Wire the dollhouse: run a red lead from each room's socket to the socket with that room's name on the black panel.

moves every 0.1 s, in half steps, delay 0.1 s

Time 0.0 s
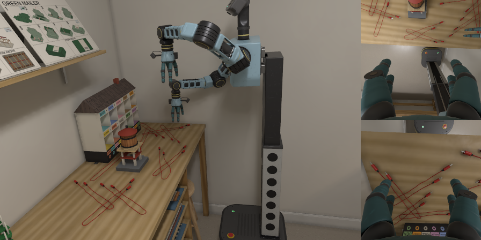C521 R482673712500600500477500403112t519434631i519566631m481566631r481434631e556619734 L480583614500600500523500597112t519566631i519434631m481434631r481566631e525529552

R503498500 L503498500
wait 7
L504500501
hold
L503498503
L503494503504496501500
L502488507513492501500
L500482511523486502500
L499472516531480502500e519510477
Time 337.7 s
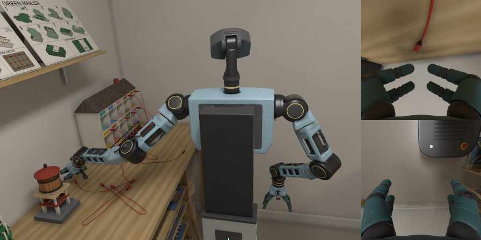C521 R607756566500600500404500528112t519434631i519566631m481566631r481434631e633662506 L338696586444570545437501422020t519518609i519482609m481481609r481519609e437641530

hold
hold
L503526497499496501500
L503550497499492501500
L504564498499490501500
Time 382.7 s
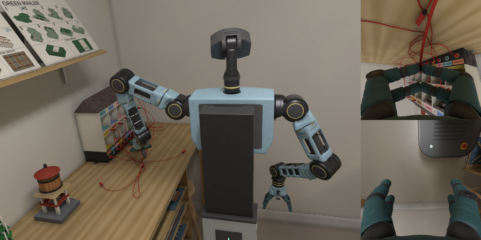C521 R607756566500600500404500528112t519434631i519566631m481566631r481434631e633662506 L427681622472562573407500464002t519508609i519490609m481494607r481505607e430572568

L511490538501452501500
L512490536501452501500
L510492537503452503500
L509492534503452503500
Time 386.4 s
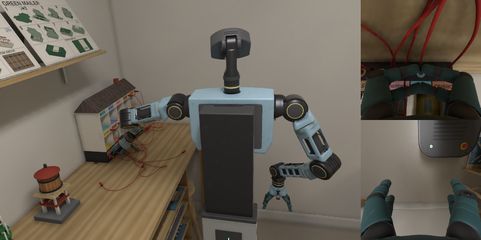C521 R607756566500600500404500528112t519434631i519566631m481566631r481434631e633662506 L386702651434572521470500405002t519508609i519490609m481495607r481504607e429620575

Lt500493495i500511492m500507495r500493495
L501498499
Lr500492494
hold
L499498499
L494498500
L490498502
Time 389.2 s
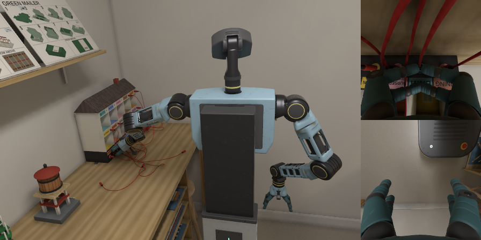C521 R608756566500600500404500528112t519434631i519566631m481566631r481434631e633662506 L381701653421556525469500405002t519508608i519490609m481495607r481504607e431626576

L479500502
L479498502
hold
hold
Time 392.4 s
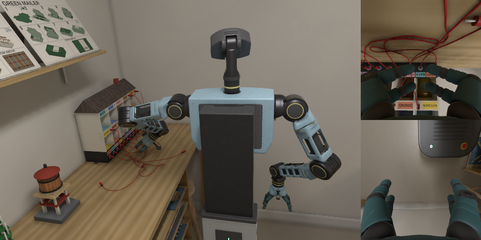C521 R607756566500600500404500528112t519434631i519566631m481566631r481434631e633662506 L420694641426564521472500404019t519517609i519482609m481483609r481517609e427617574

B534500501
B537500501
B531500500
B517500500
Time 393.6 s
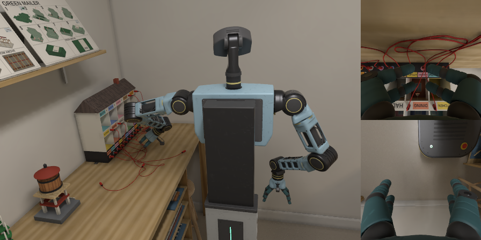C521 R612757581500600500404500527112t519434631i519566631m481566631r481434631e638662521 L424694656426564521473499404019t519517609i519482609m481483609r481517609e432618589

hold
L503498500e501514493
Le502534480
Le503550467
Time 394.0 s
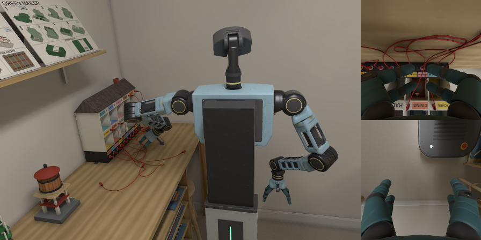C521 R611756581500600500404500527112t519434631i519566631m481566631r481434631e638662521 L424694656426564521473500404019t519517609i519482609m481483609r481517609e432618589

Le509566456
Le517582447
Le531598441
Le545608438
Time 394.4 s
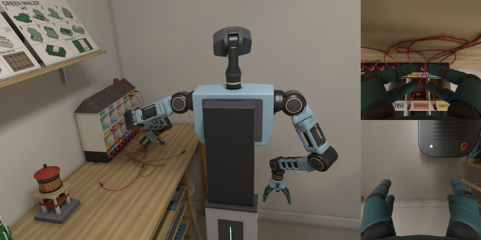C521 R611756581500600500404500527112t519434631i519566631m481566631r481434631e638662521 L424694656427565521472499404019t519517609i519482609m481483609r481517609e433627583

Le561610442
L500498497e576610448
L500498497e591606456
Le604600466
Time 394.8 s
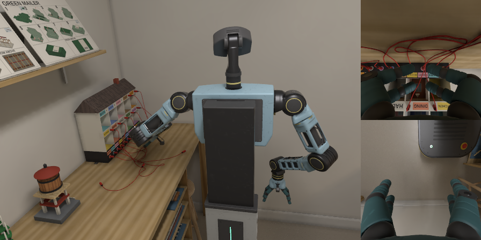C521 R612756581500600500404500527112t519434631i519566631m481566631r481434631e638662521 L424694656427565520473499404019t519517609i519482609m481483609r481517609e441645573

Le617592475
Le627582488
L503496500e636570499
Le630554508
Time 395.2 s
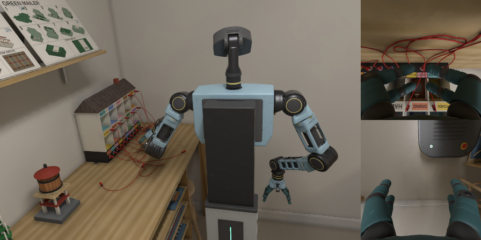C521 R612756581500600500404500527112t519434631i519566631m481566631r481434631e638662521 L423694656427565520473499404019t519517609i519482609m481483609r481517609e459661568

L506498500
hold
hold
hold
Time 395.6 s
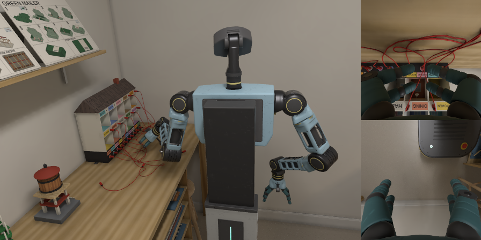C521 R612756581500600500404500527112t519434631i519566631m481566631r481434631e638662521 L424694655427565520473499404019t519517609i519482609m481483609r481517609e475667569

hold
L514490494500508500500
L526480484500518497500
L542472470497530492500
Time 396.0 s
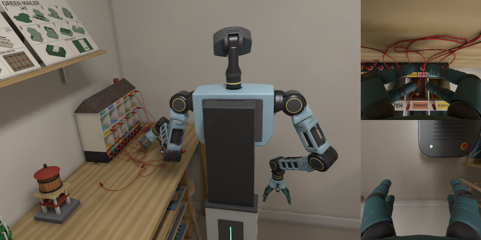C521 R612756581500600500404500527112t519434631i519566631m481566631r481434631e638662521 L424694656426564521472499404019t519517609i519482609m481483609r481517609e475667569

L550466462494538486500
L551466457491540480500
L547468456488542478500
L541474456485540478500
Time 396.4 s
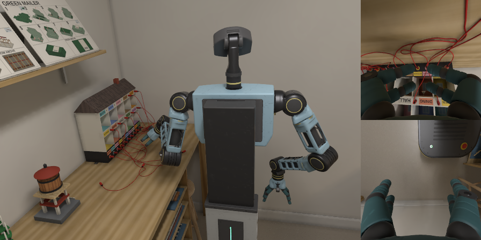C521 R612756581500600500404500527112t519434631i519566631m481566631r481434631e638662521 L432689651436570533454499411019t519517609i519482609m481483609r481517609e474667559

L536476457484540476500
L530480457481538477500
L526480455480540478500e481486471
L523484453478542479500
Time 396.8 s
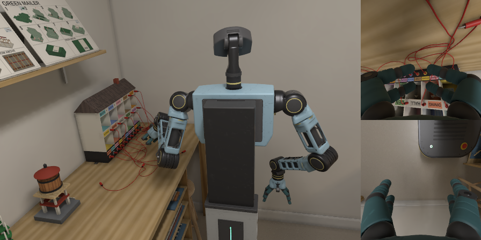C521 R612756581500600500404500527112t519434631i519566631m481566631r481434631e638662521 L439685644454580539435500424019t519517609i519482609m481483609r481517609e471665550

L518484451480542484500
L514488450484544488500
L510490449488546492500
L506494447496548496500
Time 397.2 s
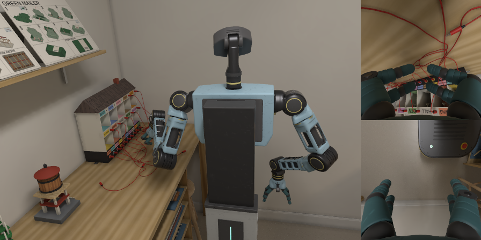C521 R612756581500600500404500527112t519434631i519566631m481566631r481434631e638662521 L442683636471588538419499441019t519517609i519482609m481483609r481517609e468662545

L500496448503548500500
L493500452513546504500
L489506456517544505500
L482510461523542505500e533460421
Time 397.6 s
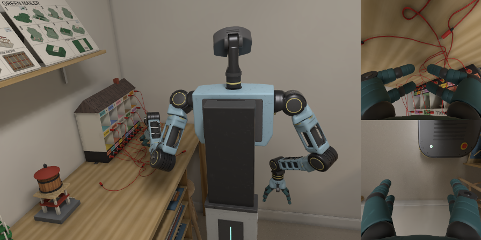C521 R612756581500600500404500527112t519434631i519566631m481566631r481434631e638662521 L443682628484588544406500466019t519517609i519482609m481483609r481517609e468657532

L479514464526542505500e533460430
L472518468528540505500
L468524470528540505500e524474460
L461532474526540502500e518492484
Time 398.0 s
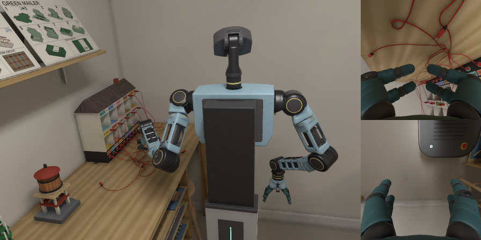C521 R612756581500600500404500527112t519434631i519566631m481566631r481434631e638662521 L440684622494581559401500490019t519517609i519482609m481483609r481517609e472650520

L457538479524542501500e501502501
L456542486520540499500
L457542490514536500500
L464538494508528500500
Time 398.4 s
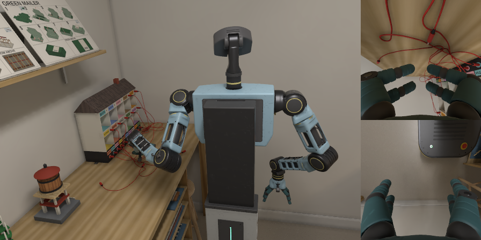C521 R612756581500600500404500527112t519434631i519566631m481566631r481434631e638662521 L434690619509572569401500513019t519517609i519482609m481483609r481517609e473649519

L473528497503520500500
L484518499
hold
L500502500500502500500
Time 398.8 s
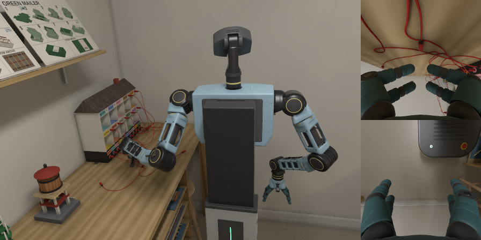C521 R611756581500600500404500527112t519434631i519566631m481566631r481434631e638662521 L429695618519569570404500527019t519517609i519482609m481483609r481517609e468649522

hold
hold
hold
L501528501t500499499i500502499m500502499r500498499
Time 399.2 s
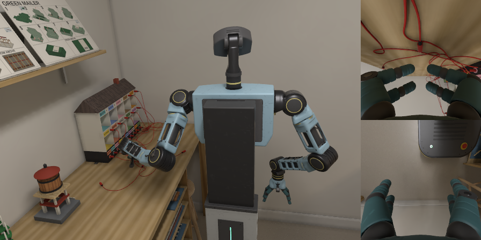C521 R612756581500600500404500527112t519434631i519566631m481566631r481434631e638662521 L429695618520569570404500527019t519517609i519482609m481483609r481517609e468649522

L503554503t500497498i500505497m500505497r500495497
L504566504t500499499i500502499m500502499r500498499
L503558503497500500500t500497498i500505497m500505497r500495497
L501542501t500501501i500499501m500499501r500501501
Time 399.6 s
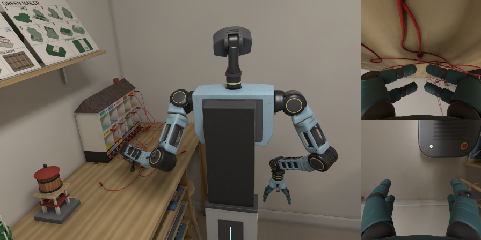C521 R612756581500600500404500527112t519434631i519566631m481566631r481434631e638662521 L429703619520569570404500528014t519515608i519485608m481486607r481514607e468651524

L503528500t500499500i500503500m500502500r500498500
L501516499t500500502i500498502m500497502r500502502
Lt500500501r500502502
hold
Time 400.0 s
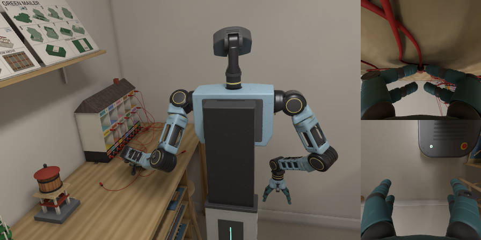C521 R612756581500600500404500527112t519434631i519566631m481566631r481434631e638662521 L429708619520570569404500528012t519515608i519487608m481487608r481513608e469653526

Lt500496501i500504502m500504501r500496501
Li500504501
Lt500497500
Lt500501500i500500499m500505500r500495500
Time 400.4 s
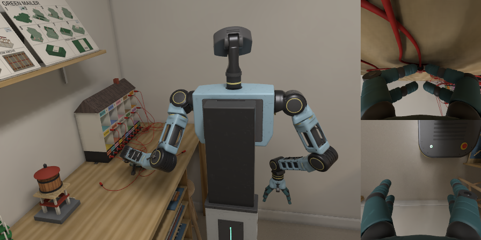C521 R612756581500600500404500527112t519434631i519566631m481566631r481434631e638662521 L429708619519570569404500528011t519514610i519487610m481488609r481511609e468653526

L501504501t500501499m500505500r500495500
Li500499499m500505500r500495500
Lm500505500r500495500
Lm500505500r500495500
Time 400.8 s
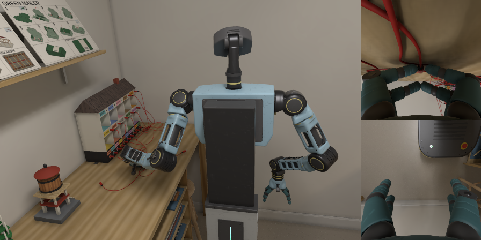C521 R612756581500600500404500527112t519434631i519566631m481566631r481434631e638662521 L429708619520570569404500528011t519515609i519487608m481493610r481506610e468653526

Lm500506499r500494499
Lm500506499
Lt500498499i500503499m500505496r500495496
Lt500495497i500507496m500509492r500491492
L500500500t500493496i500510494m500511489r500489489
L500494500
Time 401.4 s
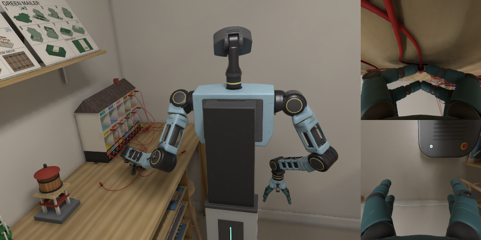C521 R612756581500600500404500527112t519434631i519566631m481566631r481434631e638662521 L429708619520570569404500528008t519513608i519489607m481495611r481505611e468653526

L500484500i500506497m500511491r500489491
L501468499
L501458499
L501452499i500505497
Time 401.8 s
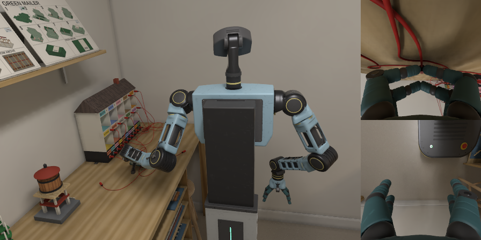C521 R611756581500600500404500527112t519434631i519566631m481566631r481434631e638662521 L429705619520570569404500527002t519511607i519492606m481495610r481505610e468652525

L501454499
L501466501
Lt500496498
hold
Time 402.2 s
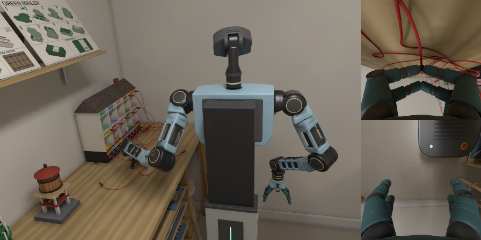C521 R612756581500600500404500527112t519434631i519566631m481566631r481434631e638662521 L429698619519570569404500527002t519511607i519492606m481495610r481505610e467650523

Lr500488491
L501498499i500506496m500512491
hold
L499492501500494500500t500493495i500511492m500516486r500483486
L495478506500486500500t500489491i500516485m500521478r500478478
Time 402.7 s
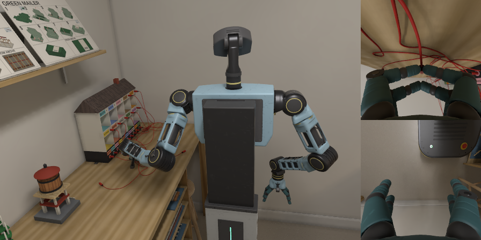C521 R612756581500600500404500527112t519434631i519566631m481566631r481434631e638662521 L429698619520570569404500527002t519510607i519492607m481495610r481505610e467650523

L489458512496476502500t500488490m500522477r500478477
L484438517490466502500i500517484
L479424522484460502500
L475418526479458502500
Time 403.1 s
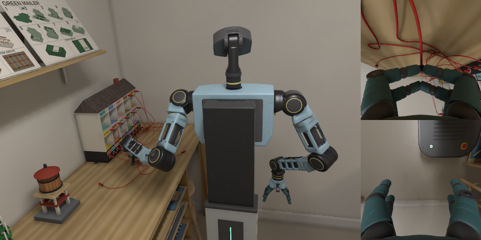C521 R612756581500600500404500527112t519434631i519566631m481566631r481434631e638662521 L427693620512572569401500517002t519510607i519492607m481495610r481504610e467649522

L475416529475458501500
L474416530473460499500
L474414530473460497500e425486553
L473412529473460497500e420482567
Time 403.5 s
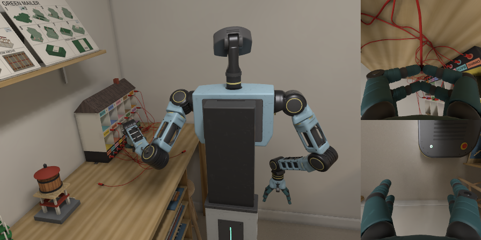C521 R612756581500600500404500527112t519434631i519566631m481566631r481434631e638662521 L423679625496580559400500493002t519510607i519492607m481495610r481504610e459646525

L473406532474458495500
L470402532476456494500
L467398535481454493500
L466394536489454495500
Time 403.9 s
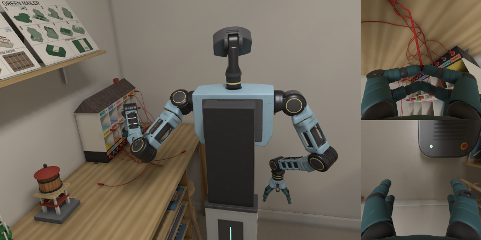C521 R611756581500600500404500527112t519434631i519566631m481566631r481434631e638662521 L418664629486589544405500470002t519510607i519492607m481495610r481504610e446643536

L464390538496452499500
L463390536503452503500
L466396534509454508500
L467404532516456512500
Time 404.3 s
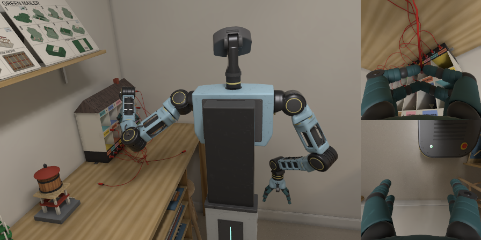C521 R611756581500600500404500527112t519434631i519566631m481566631r481434631e638662521 L411647636477591535416500445002t519510607i519492607m481495610r481504610e435635551

L470414529519458518500
L470422526519458521500
L471428525519460523500
L470436524519460523500
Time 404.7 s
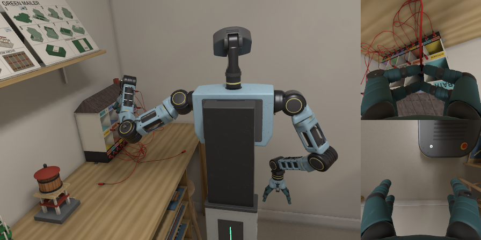C521 R611756581500600500404500527112t519434631i519566631m481566631r481434631e638662521 L405632641461585535432500426002t519510607i519492607m481495610r481504610e431629560

L471444522518460525500
L469452521516458524500
L472462518511460521500
L475472515508462515500
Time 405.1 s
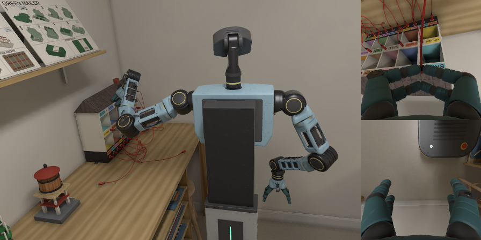C521 R611756581500600500404500527112t519434631i519566631m481566631r481434631e638662521 L399622645443576532452500413002t519510607i519492607m481495610r481504610e429624565

L479482511505468513500
L485490508503476508500
L492494503502484504500
hold
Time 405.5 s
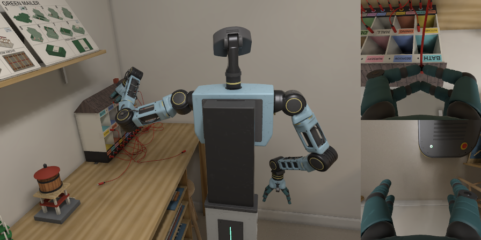C521 R611756581500600500404500527112t519434631i519566631m481566631r481434631e638662521 L395619647432570522470500405002t519510607i519492607m481495610r481504610e427619570

L500496497
L500498497
hold
hold
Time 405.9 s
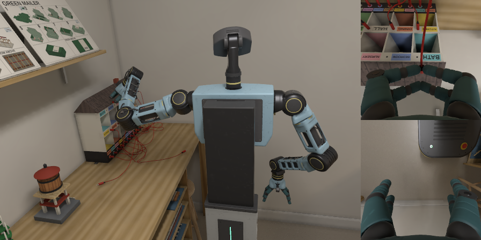C521 R611756581500600500404500527112t519434631i519566631m481566631r481434631e638662521 L394618648431569519473500404002t519510607i519492607m481495610r481504610e427618571

L497522503500504500500e500502489
L492544509500508497500
L482560516500510497500
L477560519500512497500
